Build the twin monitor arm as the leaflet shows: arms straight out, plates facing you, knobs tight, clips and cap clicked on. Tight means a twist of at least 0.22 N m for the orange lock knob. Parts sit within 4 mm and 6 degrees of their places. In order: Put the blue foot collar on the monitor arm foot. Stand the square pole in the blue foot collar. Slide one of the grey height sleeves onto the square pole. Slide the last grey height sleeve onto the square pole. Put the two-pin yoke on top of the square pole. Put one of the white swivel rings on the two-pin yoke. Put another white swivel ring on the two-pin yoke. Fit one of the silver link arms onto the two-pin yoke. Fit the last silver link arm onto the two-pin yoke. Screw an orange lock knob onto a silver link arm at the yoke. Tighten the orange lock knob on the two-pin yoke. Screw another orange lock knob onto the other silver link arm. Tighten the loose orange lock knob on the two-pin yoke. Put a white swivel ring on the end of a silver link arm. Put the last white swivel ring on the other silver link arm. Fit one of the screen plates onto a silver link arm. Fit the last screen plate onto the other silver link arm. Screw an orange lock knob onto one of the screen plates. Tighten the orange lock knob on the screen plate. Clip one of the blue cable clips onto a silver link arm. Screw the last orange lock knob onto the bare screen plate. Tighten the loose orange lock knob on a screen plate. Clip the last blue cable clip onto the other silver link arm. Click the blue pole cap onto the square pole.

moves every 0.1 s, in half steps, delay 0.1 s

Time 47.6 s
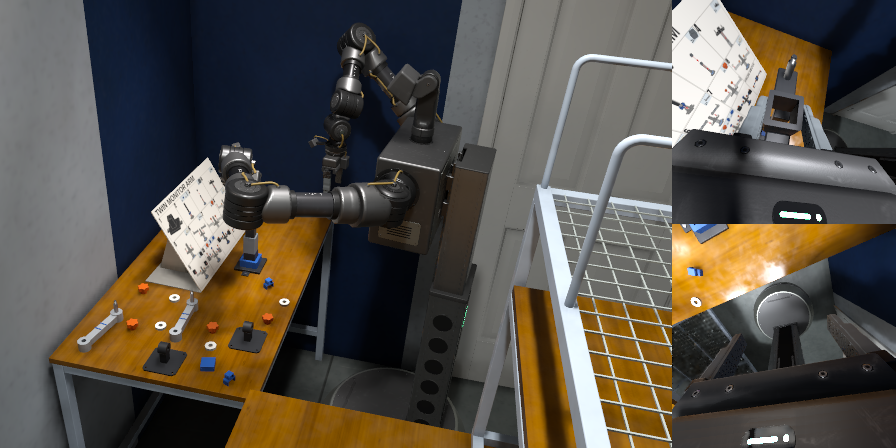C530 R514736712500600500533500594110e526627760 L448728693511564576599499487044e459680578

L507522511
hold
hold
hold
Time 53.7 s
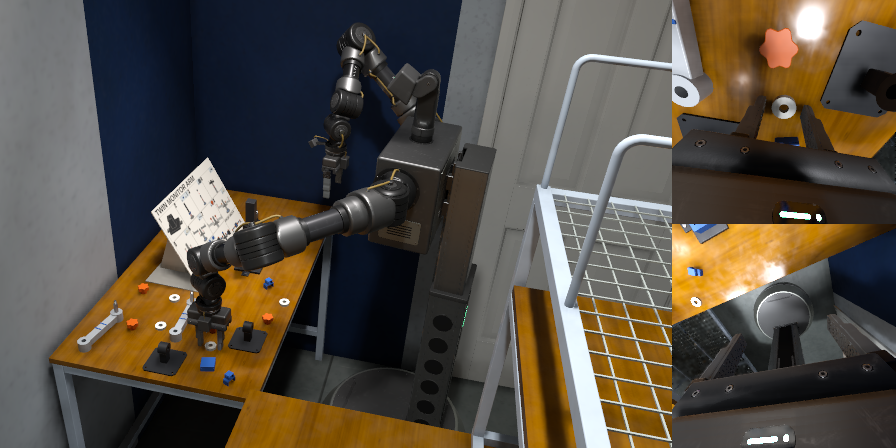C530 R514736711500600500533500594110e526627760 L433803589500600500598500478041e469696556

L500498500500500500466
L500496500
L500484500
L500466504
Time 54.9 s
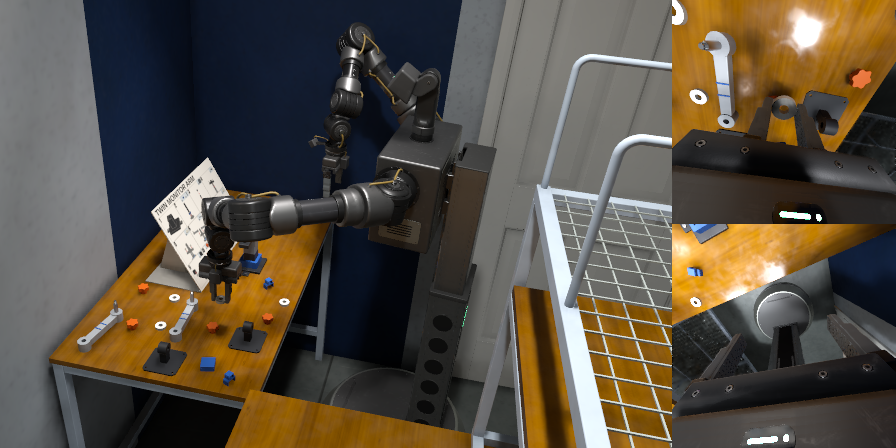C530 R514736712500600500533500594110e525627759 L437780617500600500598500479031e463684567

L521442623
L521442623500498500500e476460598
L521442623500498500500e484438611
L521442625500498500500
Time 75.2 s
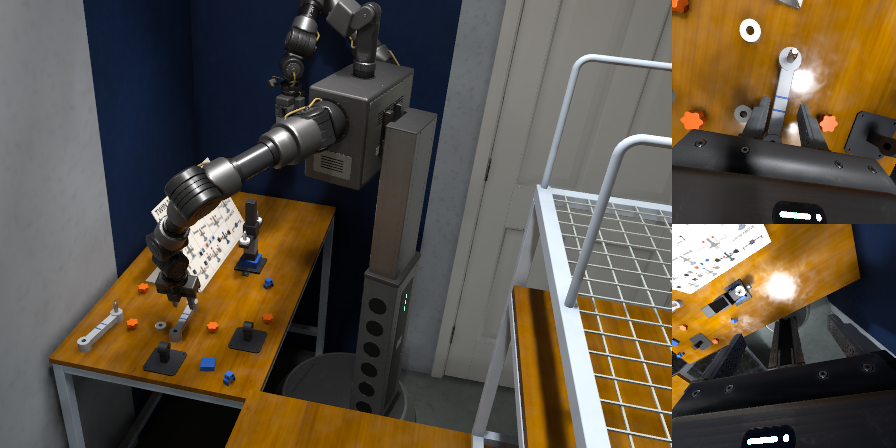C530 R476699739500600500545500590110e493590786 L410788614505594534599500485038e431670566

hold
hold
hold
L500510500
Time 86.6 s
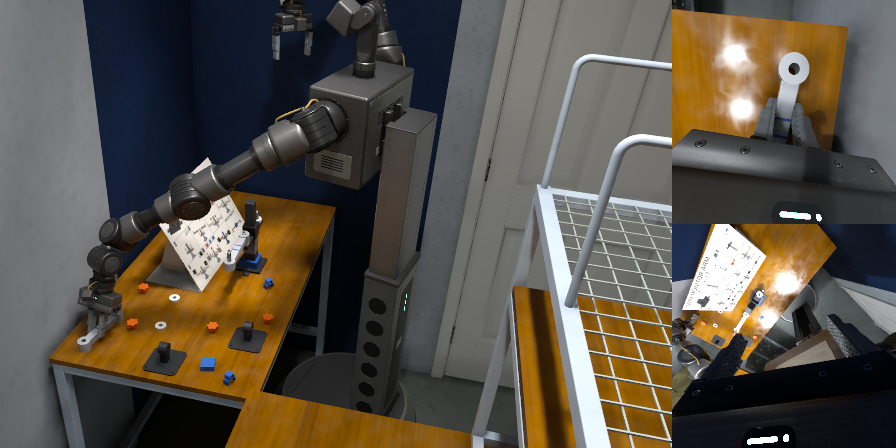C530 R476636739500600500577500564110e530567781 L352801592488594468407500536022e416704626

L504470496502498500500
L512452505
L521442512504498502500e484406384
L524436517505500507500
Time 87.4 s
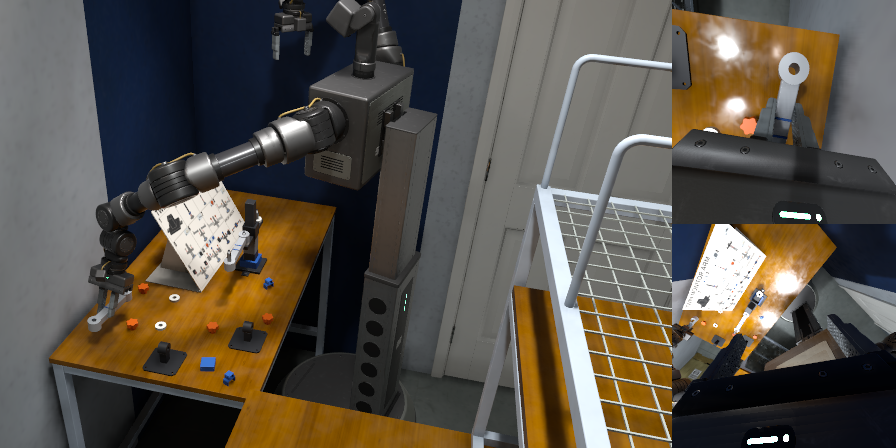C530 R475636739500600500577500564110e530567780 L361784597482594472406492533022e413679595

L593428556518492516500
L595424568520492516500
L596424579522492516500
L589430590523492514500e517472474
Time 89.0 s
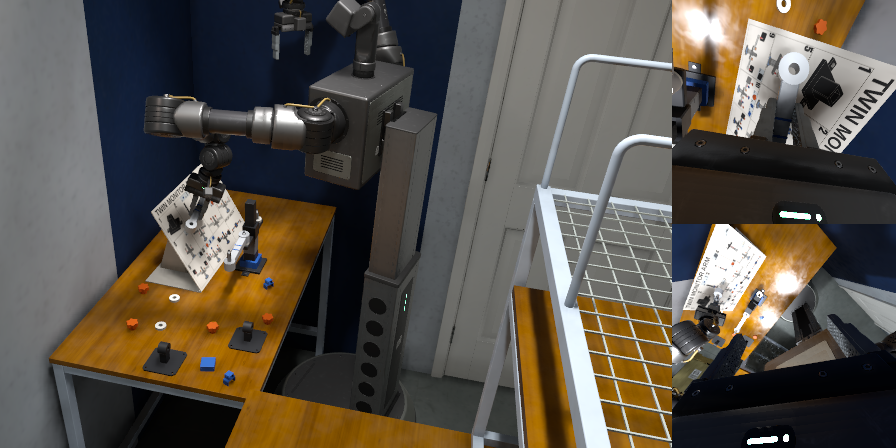C530 R475636739500600500577500564110e531567780 L410749679470595500405470508022e401651633

L569502624490502483500e533478660
L581500613486504482500e544478651
L596500603482504482500e555492645
L611496588478506484500e568490642
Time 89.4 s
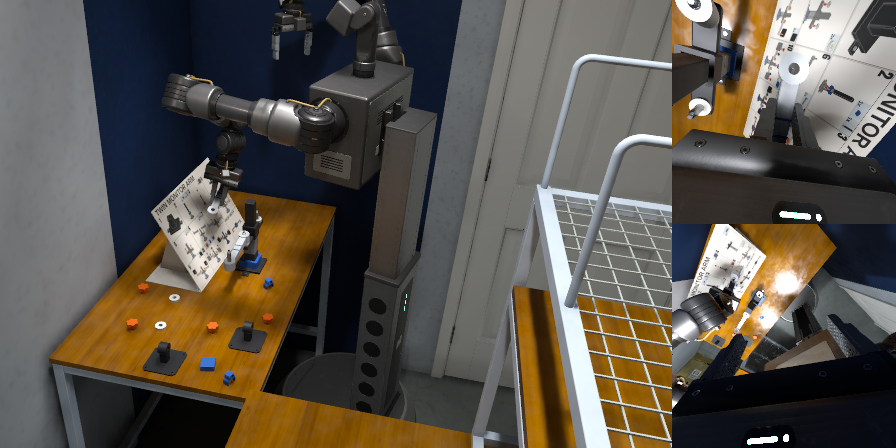C530 R475636739500600500577500564110e530567780 L423750703481598492402482511022e406647665

L621492575476506483500e580488637
L622492561478506484500e582492619
L622496549478506484500
L589508532483506488500
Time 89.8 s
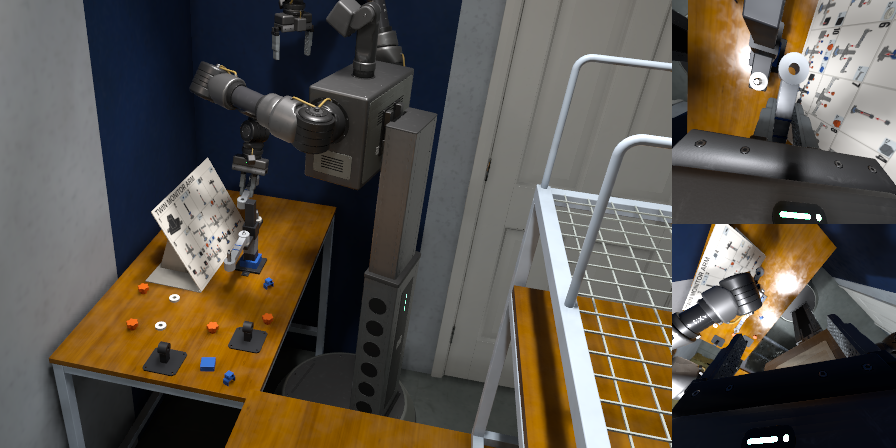C530 R476636739500600500577500564110e530567780 L446749717491597477402495517022e420646691

L546526517
L512528503
hold
L498502498
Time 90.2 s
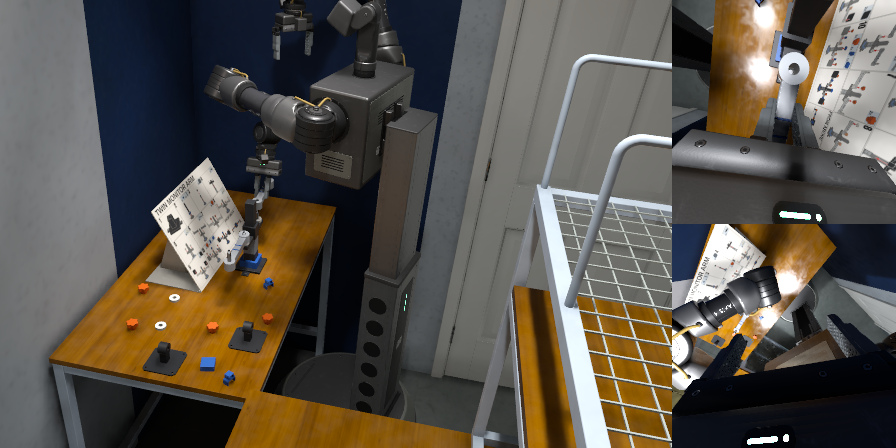C530 R476636739500600500577500564110e530567780 L455753720494596471402500519022e429651701

hold
hold
hold
L502506502498500500500
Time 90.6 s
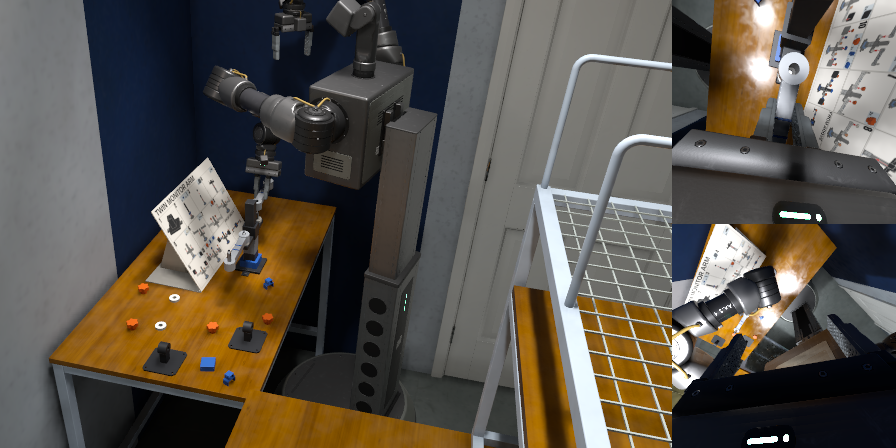C530 R476636739500600500577500564110e530567780 L455753720494596472402500519022e428651701

L500514500
L500522500
L500524502
L502528502
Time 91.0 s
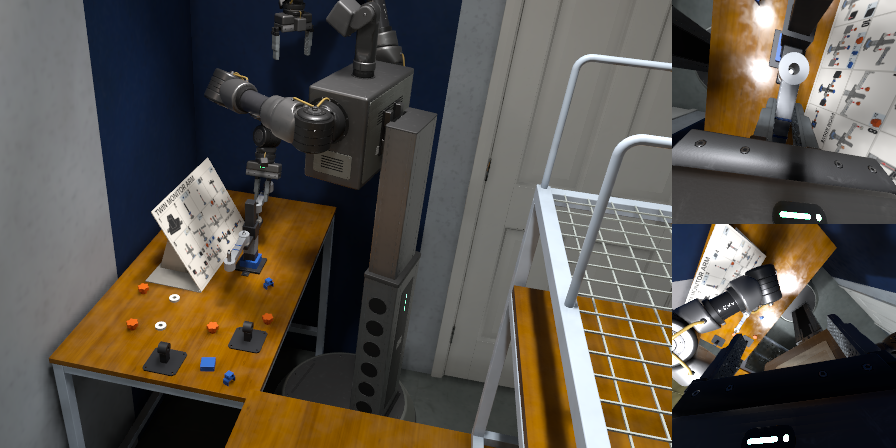C530 R475636739500600500577500564110e530567780 L455756720494595471402500519022e429653701

L502534502
L500532502
L500526502
L500518504496500502500
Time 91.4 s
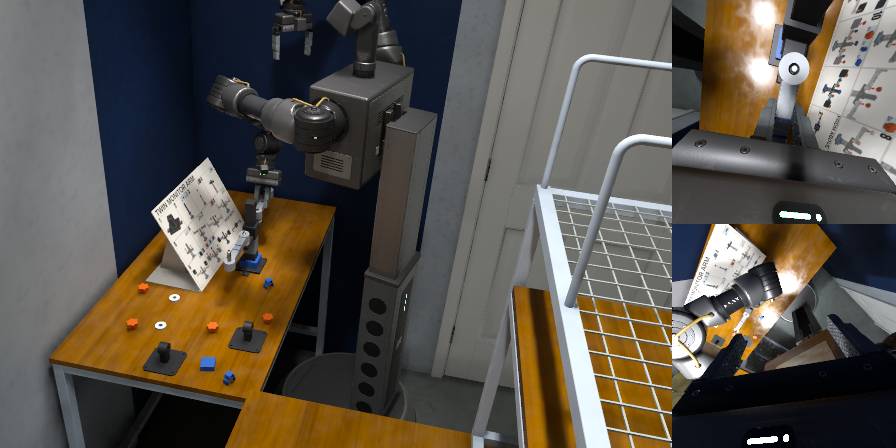C530 R476636739500600500577500564110e530567780 L455762721494595471402500519022e430659702

L502514504490500501500
L503510506488500503500
L503510506488500503500
hold
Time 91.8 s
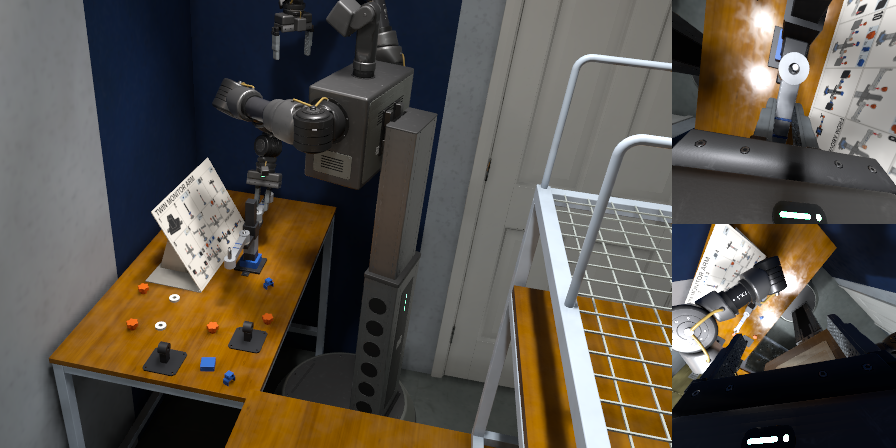C530 R476636739500600500577500564110e530567780 L455765721493593464402500519022e434662706

hold
hold
L500500502500500500511
hold
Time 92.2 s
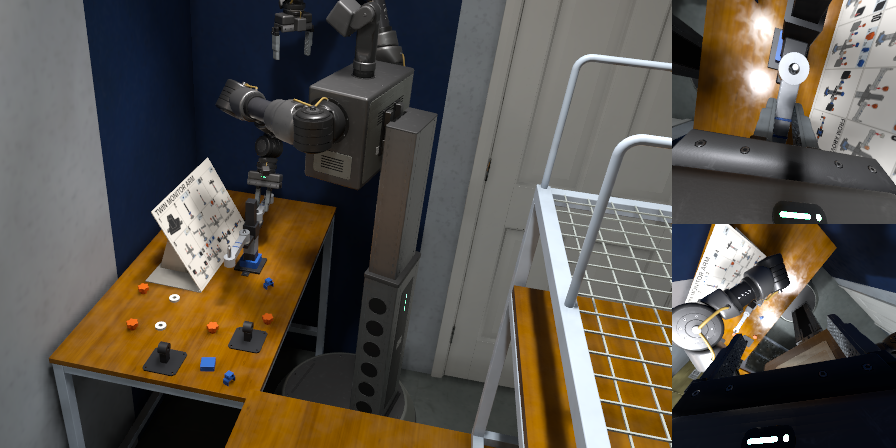C530 R476636739500600500577500564110e530567780 L455766722493592463402500519022e436663707

hold
L500500500
L500498500
L502486504
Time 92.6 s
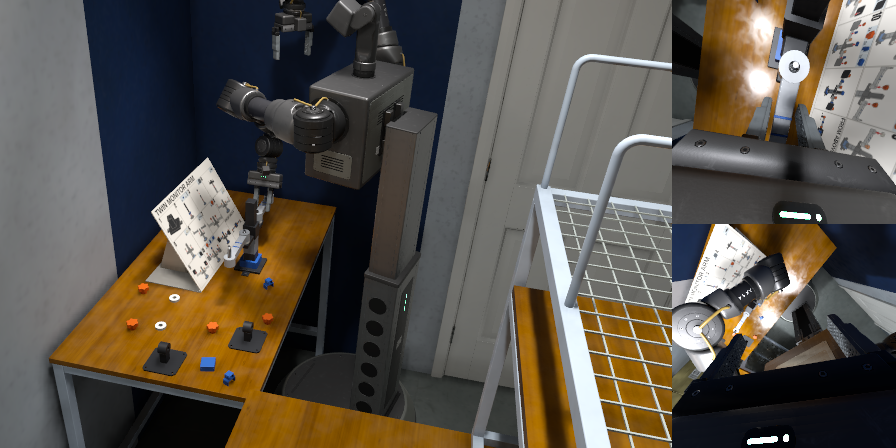C530 R476636739500600500577500564110e530567780 L455766722493592462402500519033e437663708

L501468510500500500515
L501440514502502498500
L499416510503504492500e479430488
L486406480508512483500e437418447
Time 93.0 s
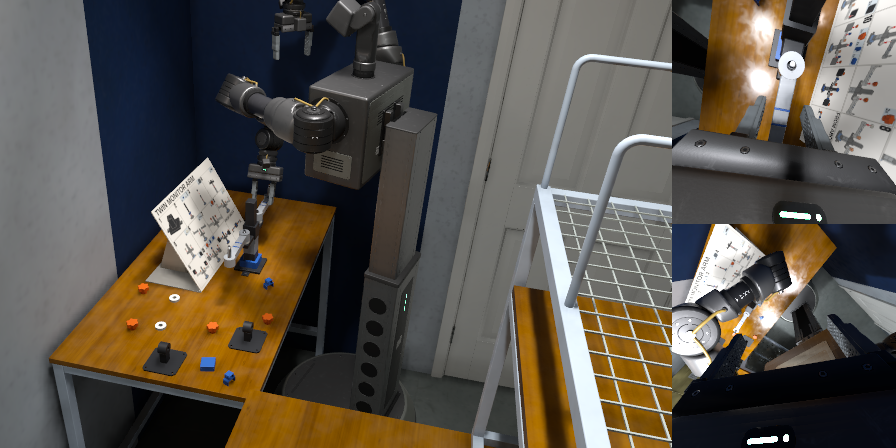C530 R476636739500600500577500564110e530567780 L455758724493593463402501520048e436659708

L470406445515518471500e406416402
L458412417520522466500
L456418407522524462500
L454430399524524464500
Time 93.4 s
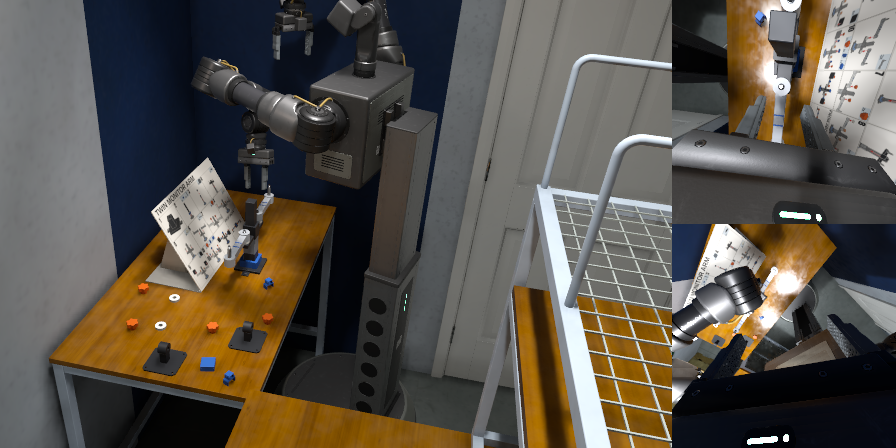C530 R476636739500600500577500564110e530567781 L450740714506596473407515532048e421643692

L455440393524522466500
L457458389523518470500
L458474385523516472500e458492303
L458494379523514476500e478506309
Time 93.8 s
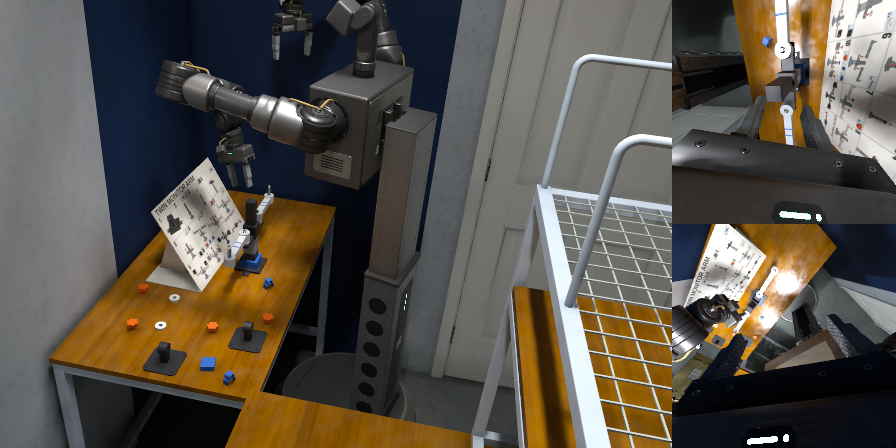C530 R476636739500600500577500564110e530567781 L441730693524596487417527549048e405636656

L461510375520510480500e493518314
L465528378518506486500e507532334
L470544380513504491500e516536349
L474556385510502497500
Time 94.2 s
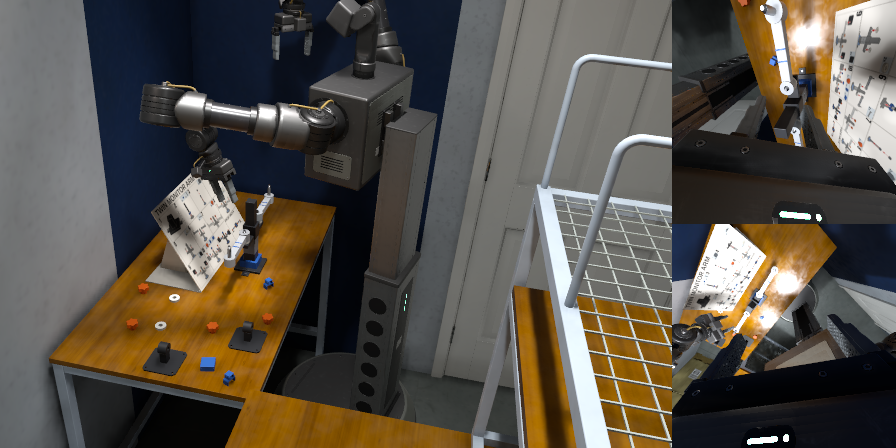C530 R475636739500600500577500564110e531567780 L434732669535594498424530558048e403639620

L478564387508500501500
L483572390506498505500
L487580392503496508500e543560396
L491584394501494512500e546558406
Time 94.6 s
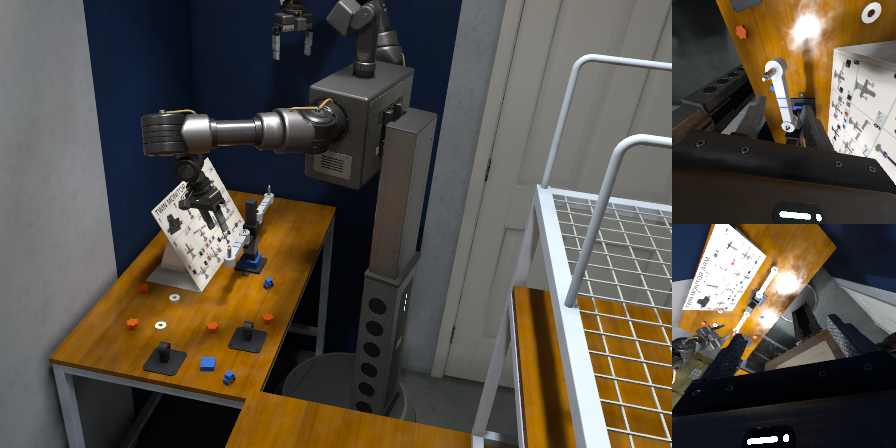C530 R476636739500600500577500564110e530567781 L431743650535594503424527559048e409647595

L493588395498494516500e554560411
L498590401496492520500e555554421
L502592402495490524500
L506594406495490528500
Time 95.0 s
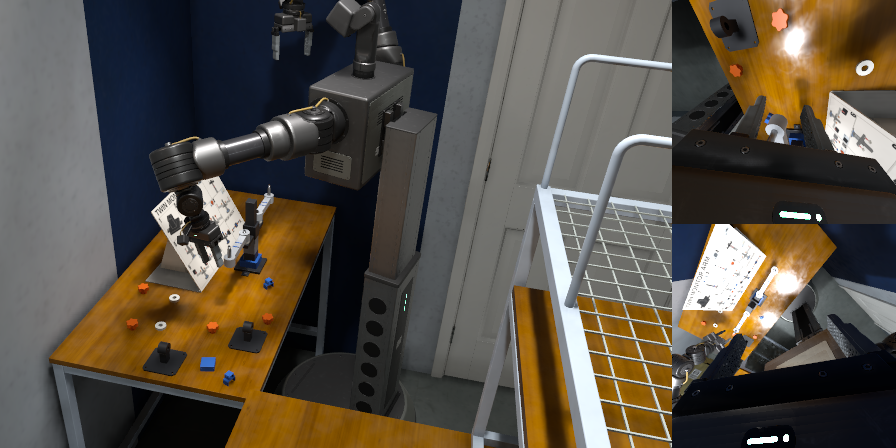C530 R475636739500600500577500564110e530567780 L430763628524597504419518555048e419659578

L508594406493490529500e556540444
L509594412493490529500
L510586425495490528500
L507570452496494518500e526532481
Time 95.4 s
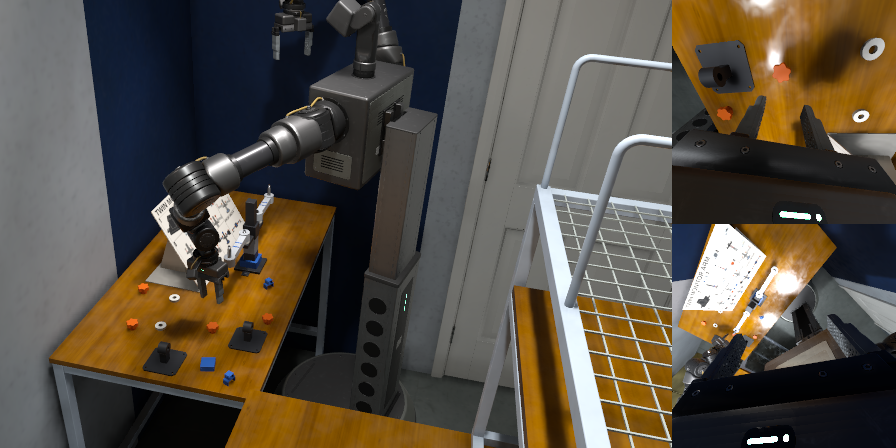C530 R476636739500600500577500564110e530567781 L431781610506600501413505549048e430667567

L504548480
L500526500
hold
hold
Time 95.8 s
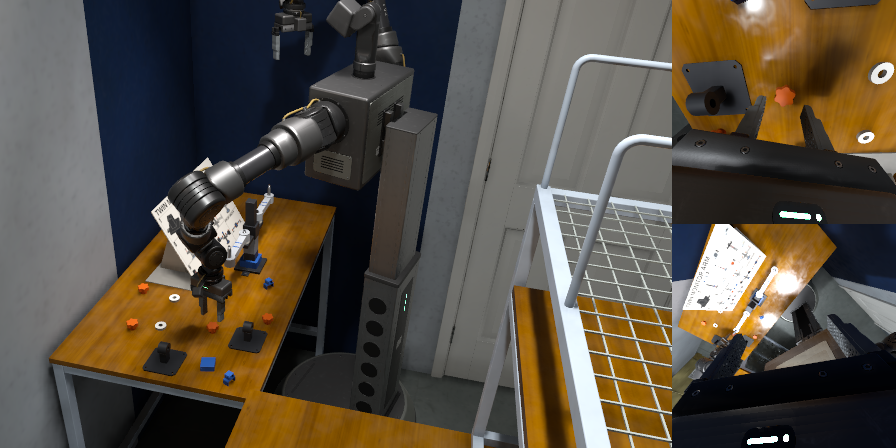C530 R476636739500600500577500564110e530567780 L432790606500600499412501547048e433672565

hold
hold
hold
L500500500
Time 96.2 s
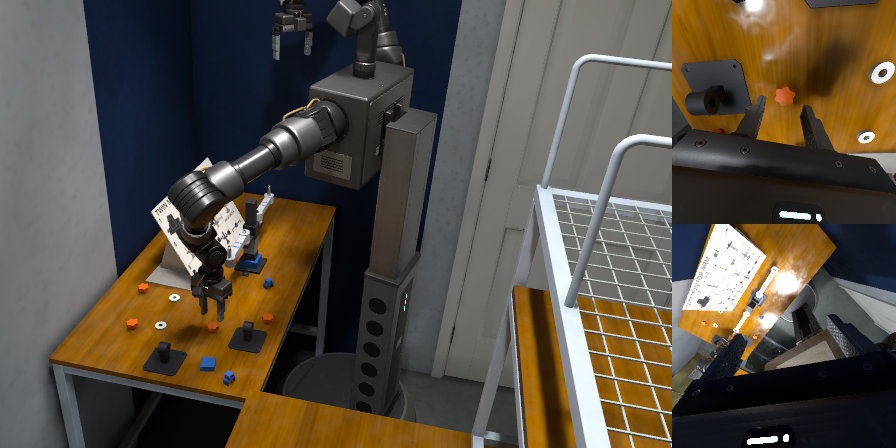C530 R476636739500600500577500564110e530567780 L432790606501600499412501547048e433672565

hold
hold
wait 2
L500510498
L500522498
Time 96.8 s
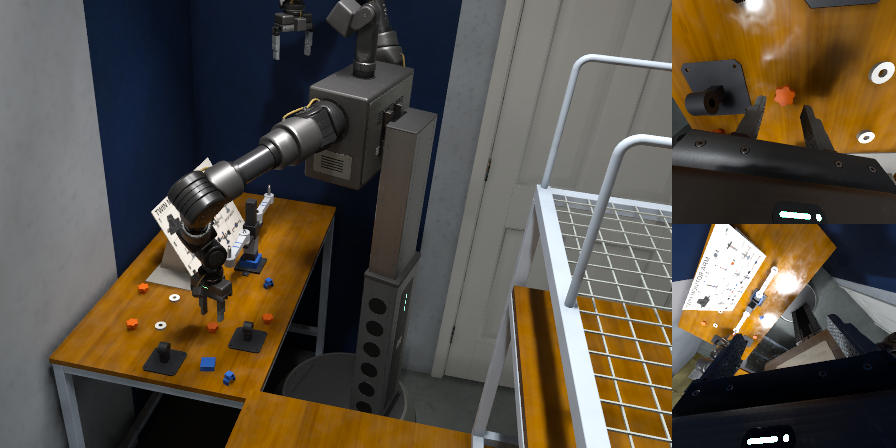C530 R476636739500600500577500564110e530567780 L432790606501600499412501547048e433672565

L500542500502500502500
L500552502
L500548500
L500532500500500500460
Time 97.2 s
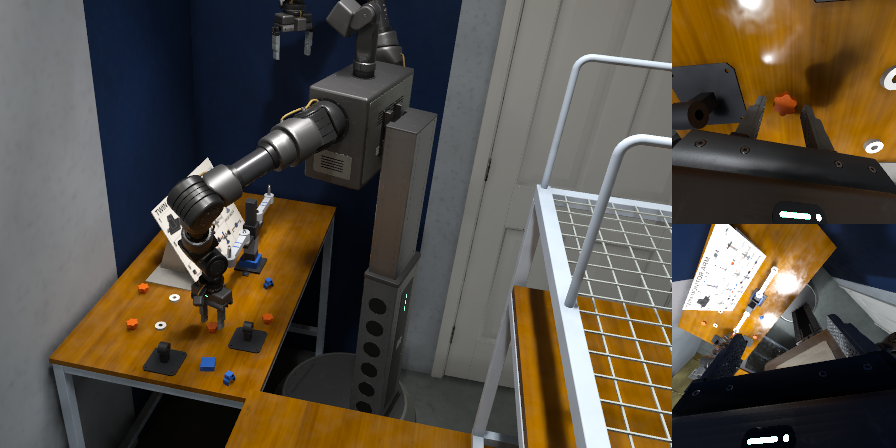C530 R476636739500600500577500564110e530567780 L432798606500600500412500547048e432676568

L500516500500500500460
L500506502500500500460
L500500502500500500490
L500498502500500500490
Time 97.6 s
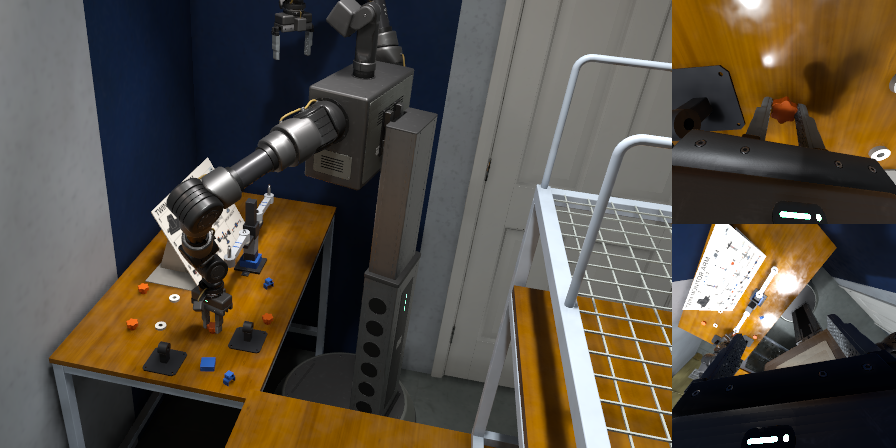C530 R476636739500600500577500564110e530567780 L432801606500600500412500547032e431679569

L500486500500500500490
L498466502
L490438515508498497500
L483418532519496492500
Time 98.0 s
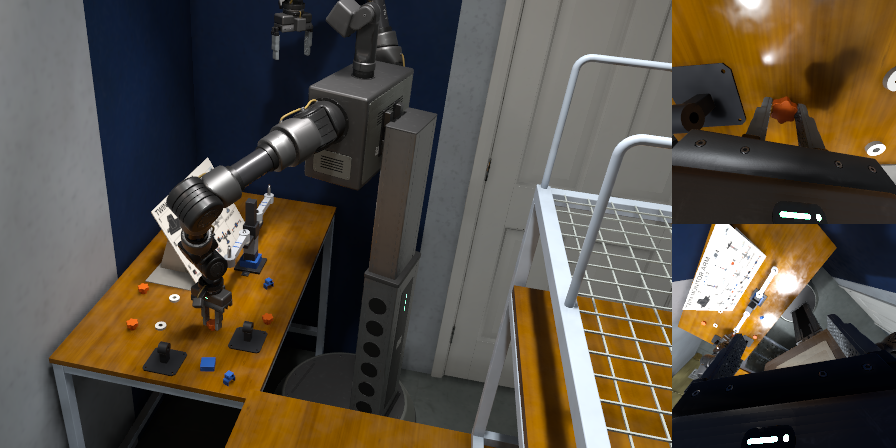C530 R475636739500600500577500564110e530567780 L432798606500600500412500547032e431677568

L471414565532496487500
L464422595536496482500
L464434617532496481500e474486521
L471442626524496484500e455492542
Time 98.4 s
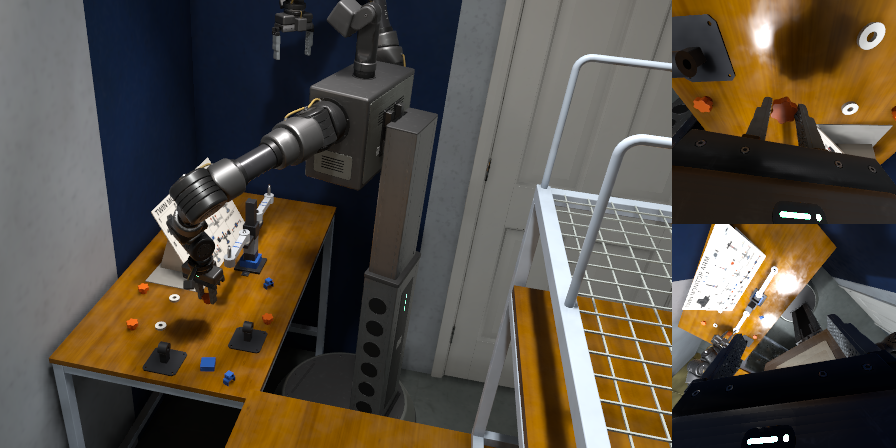C530 R476636739500600500577500564110e530567780 L426781619508598520410498544032e434669564

L480450629513498487500
L488452629507500491500
L496456630503500492500
L501460629499500494500
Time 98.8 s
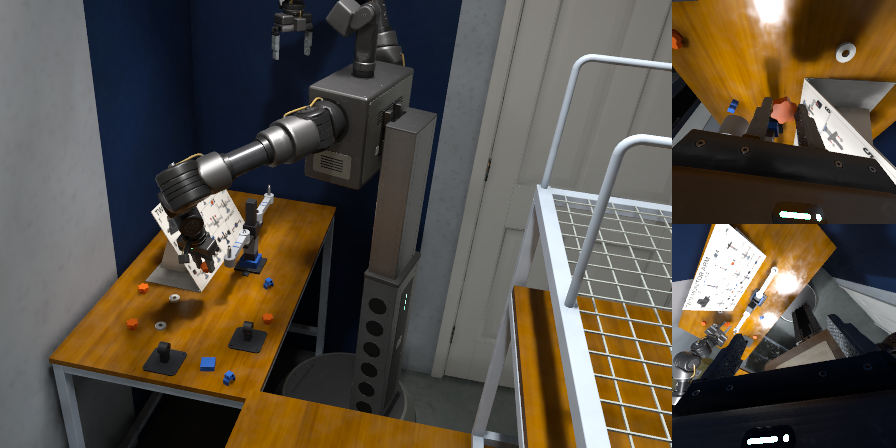C530 R475636739500600500577500564110e530567780 L422772644516594529410502543032e424669574

L504462629497498494500
L506464629494498495500e435496622
L513466626490498497500e440492634
L519466627488500499500
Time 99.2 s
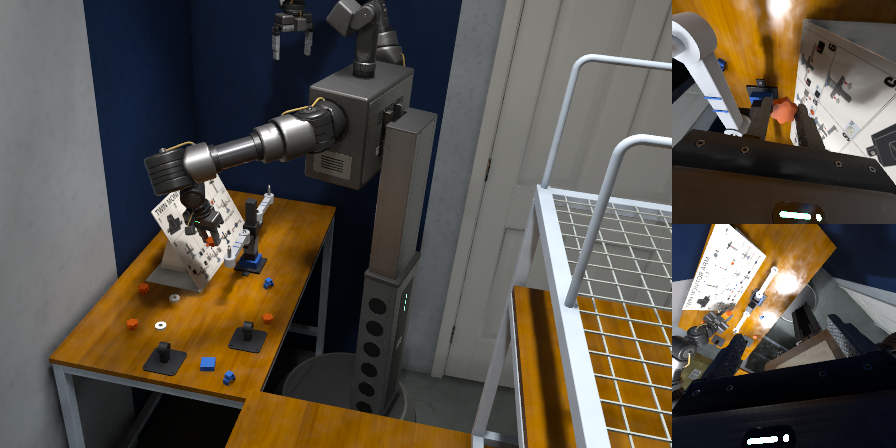C530 R475636739500600500577500564110e530567780 L423765669519595527410506542032e412670593

L527466626486498501500
L533468622484496502500
L544468617481492506500
L557468611481490508500e496476673
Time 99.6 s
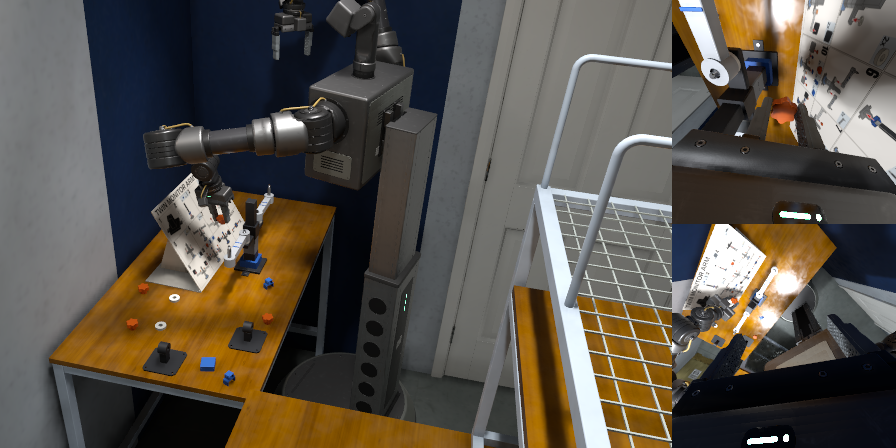C530 R476636739500600500577500564110e530567780 L428758693518597517409510540032e403668622

L575466594479486512500
L589468574478482516500e529458680
L600474541482478520500e542450669
L597486512486478521500e551442650
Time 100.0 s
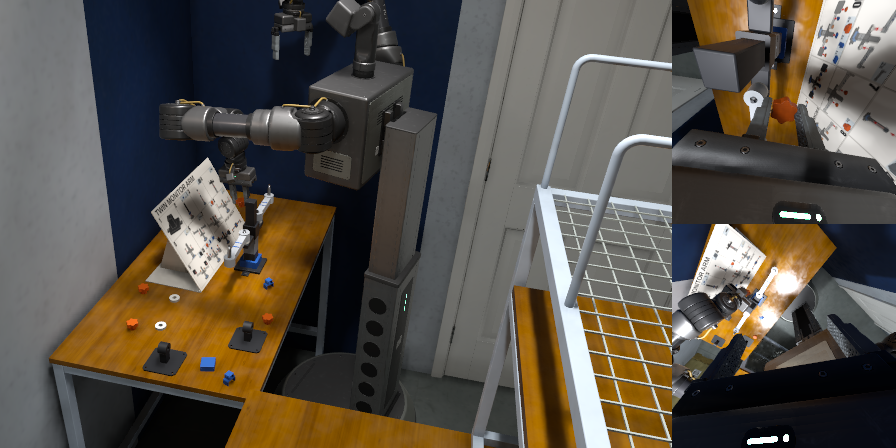C530 R475636739500600500577500564110e530567780 L442752710509600505405507529032e404663656

L567506495493484513500e542474597
L529522493495492506500e521502544
L505524494
hold
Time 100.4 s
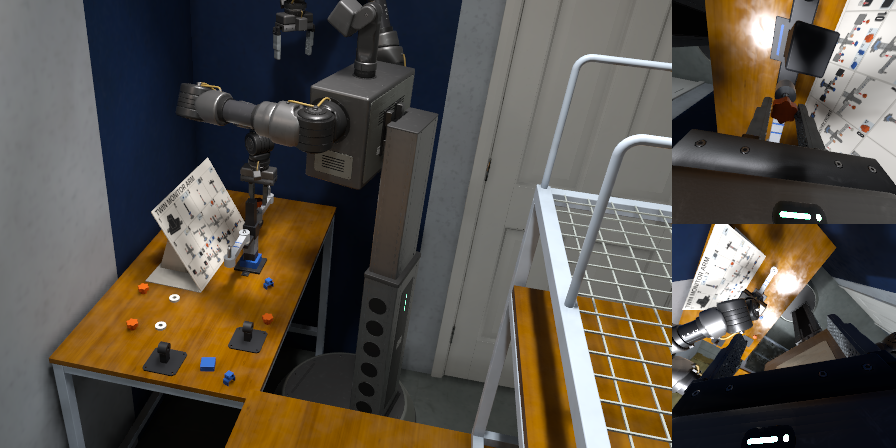C530 R476636739499600500577500564110e530567780 L454754710500600499402500520032e411657677

hold
hold
hold
hold
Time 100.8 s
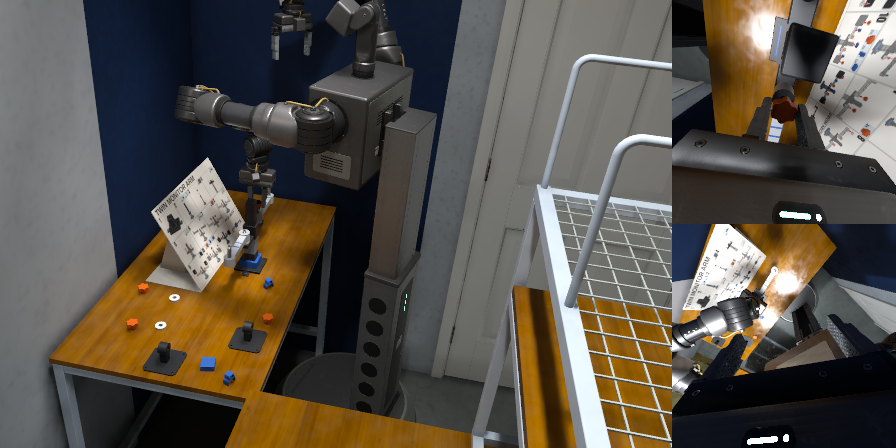C530 R475636739500600500577500564110e530567780 L453755710500600500402500520032e411658677

L500506500
L498512498
L500516498
L500514500502506500500
